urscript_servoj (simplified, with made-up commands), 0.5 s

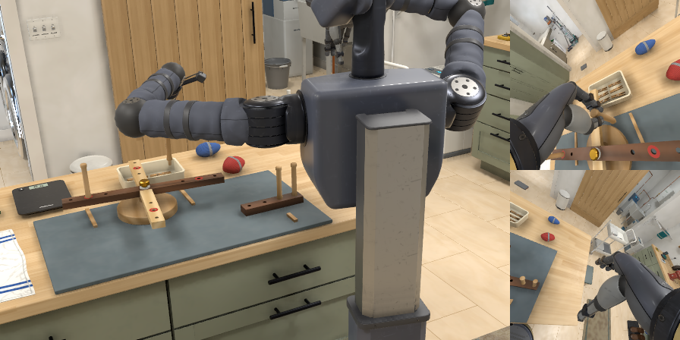R joints 120 27 -80 108 -94 98 -100, 466 -45 1353, 0 0 -100, 100 0 0, 96, tips 15 -12 123, 21 106 124, 4 106 125, -13 107 122, -28 104 102. L joints 85 64 -81 88 60 -70 52, 622 438 1129, -1 0 -100, -91 -41 1, 6, tips 16 -34 125, 25 -53 126, 7 -56 125, -10 -42 56, -22 -42 51. Torso joints 814. Base. Camera -1292 456 1771, 91 -13 -38, -16 -99 -5
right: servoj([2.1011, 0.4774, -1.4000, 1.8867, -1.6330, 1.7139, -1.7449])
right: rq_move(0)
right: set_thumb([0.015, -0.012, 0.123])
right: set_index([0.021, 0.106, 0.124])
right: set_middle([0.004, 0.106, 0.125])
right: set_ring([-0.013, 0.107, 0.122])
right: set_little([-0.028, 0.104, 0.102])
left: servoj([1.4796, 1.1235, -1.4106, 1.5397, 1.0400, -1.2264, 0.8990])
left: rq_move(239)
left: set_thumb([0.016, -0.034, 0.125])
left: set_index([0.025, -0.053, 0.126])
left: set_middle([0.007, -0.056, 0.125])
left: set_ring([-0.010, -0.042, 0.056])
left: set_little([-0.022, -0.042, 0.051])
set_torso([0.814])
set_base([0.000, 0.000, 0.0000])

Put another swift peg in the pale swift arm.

right: servoj([2.0999, 0.4793, -1.4005, 1.8909, -1.6335, 1.7133, -1.7428])
left: servoj([1.4604, 0.9690, -1.3795, 0.9787, 1.1693, -1.0374, 0.4950])
left: rq_move(255)
left: set_thumb([0.018, -0.045, 0.121])
left: set_index([0.023, -0.047, 0.123])
left: set_middle([0.006, -0.050, 0.122])
left: set_ring([-0.011, -0.042, 0.056])
left: set_little([-0.021, -0.041, 0.051])
set_torso([0.815])
set_base([0.000, 0.000, 0.0002])
